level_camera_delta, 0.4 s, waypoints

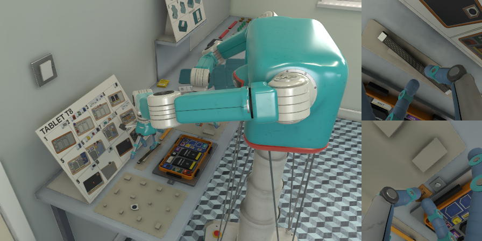R 69 775 1099, 1 100 0, -38 0 -92, 6, tips 0 -11 122, 76 0 122, 0 8 121, -76 0 122. L -139 795 972, 1 100 0, -84 1 54, 15, tips 0 14 123, 96 0 109, 0 -14 123, -95 0 110. Base. Camera 837, -1 57 82, 100 1 0

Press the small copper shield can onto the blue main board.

R498501456500591501494t500507496i500500500m500492495r501500500 L500500500500500500500t500500500i500500500m500500500r498500498
